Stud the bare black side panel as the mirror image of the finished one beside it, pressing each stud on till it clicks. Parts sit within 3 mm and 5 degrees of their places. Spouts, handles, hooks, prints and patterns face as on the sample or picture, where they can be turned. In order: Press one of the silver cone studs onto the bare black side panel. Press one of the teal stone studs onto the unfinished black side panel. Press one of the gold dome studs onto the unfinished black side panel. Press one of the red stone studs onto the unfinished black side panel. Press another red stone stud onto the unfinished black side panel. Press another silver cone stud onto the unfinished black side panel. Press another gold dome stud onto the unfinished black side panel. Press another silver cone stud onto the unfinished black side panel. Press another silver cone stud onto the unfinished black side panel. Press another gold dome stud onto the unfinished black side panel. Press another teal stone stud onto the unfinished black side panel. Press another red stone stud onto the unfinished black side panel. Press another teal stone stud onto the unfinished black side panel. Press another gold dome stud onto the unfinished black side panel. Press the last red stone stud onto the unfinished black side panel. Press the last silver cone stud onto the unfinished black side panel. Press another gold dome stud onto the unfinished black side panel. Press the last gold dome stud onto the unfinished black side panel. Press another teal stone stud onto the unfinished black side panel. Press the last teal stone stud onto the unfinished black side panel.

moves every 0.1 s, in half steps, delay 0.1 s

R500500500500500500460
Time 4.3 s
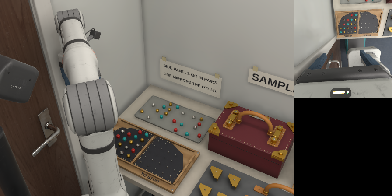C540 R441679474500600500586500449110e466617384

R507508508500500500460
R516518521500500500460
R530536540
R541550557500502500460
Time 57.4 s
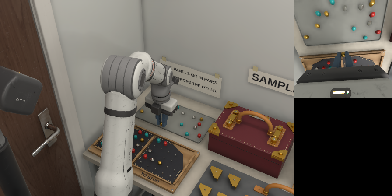C540 R501747499500600500584500446013e478634429

R482500397
R483502401
R486504420
R490506445
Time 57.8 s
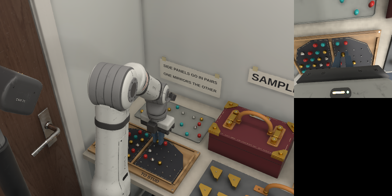C540 R497748477500600501584500446013e474628413

R495506470
hold
hold
hold
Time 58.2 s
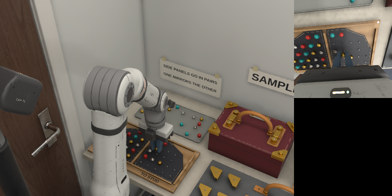C540 R496749471500600500584500446013e472626407

R500500500
R500508500
R500520500
R500528500
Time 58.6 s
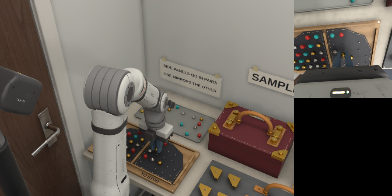C540 R496750471500600500584500446013e472626408

R500528500
R500528500
R500530500
R500520500
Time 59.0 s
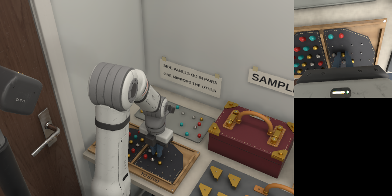C540 R496756472500600500584500446013e474628413

R499506498
R499500498
hold
hold
hold
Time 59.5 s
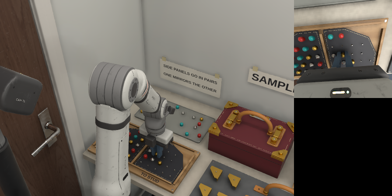C540 R496756471500600500584500446012e474628413

R500498500500500500510
R500496500500500500505
R500494500
R500492500
R500486500
R500480500
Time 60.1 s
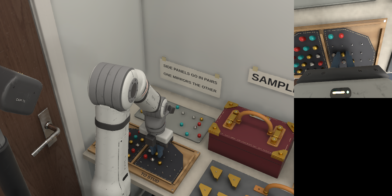C540 R496755471500600500584500446017e474627412

R500486500
hold
R500500500
hold
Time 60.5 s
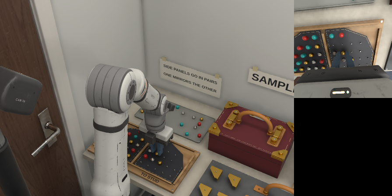C540 R496752471500600500584500446017e473627410

R500500500500500500483
R500502500
R500504500
R500506500
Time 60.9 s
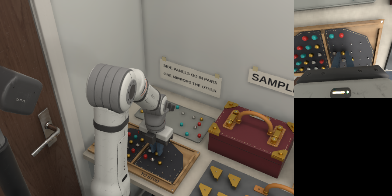C540 R496753471500600500584500446011e473627410

R500510500
R500520500
R500528500
R500528500
